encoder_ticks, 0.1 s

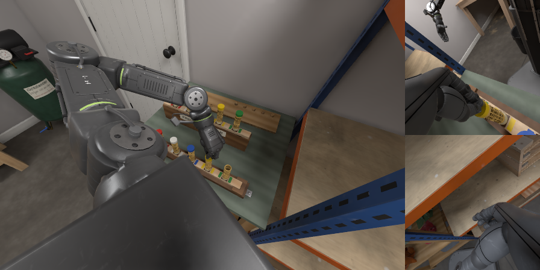R joints 111 126 -132 125 -76 56 -141, 261 -331 104, -14 87 -48, 76 -21 -61, 81, tips 13 -10 103, 18 89 104, 3 90 105, -11 90 102, -24 88 86. L joints 60 97 -81 137 112 -53 -66, 267 256 135, 0 1 -100, 4 100 1, 0, tips 12 -36 104, 20 -41 105, 5 -41 104, -8 -34 48, -18 -33 44. Torso joints 793. Base. Head 53 53. Camera 92 57 596, 36 49 -79, 80 -60 0
3307,3484,546,3471,1186,2688,446,81,13,-10,103,18,89,104,3,90,105,-11,90,102,-24,88,86,2732,3156,1122,3612,3318,1440,1292,0,12,-36,104,20,-41,105,5,-41,104,-8,-34,48,-18,-33,44,793,0,0,2048,2656,2648

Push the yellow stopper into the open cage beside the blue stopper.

3306,3486,550,3473,1188,2690,447,81,13,-10,103,18,89,104,3,90,105,-11,90,102,-24,88,86,2740,3162,1136,3622,3331,1428,1302,0,14,-45,101,18,-37,104,5,-38,103,-8,-34,48,-18,-34,44,792,0,0,2048,2656,2648
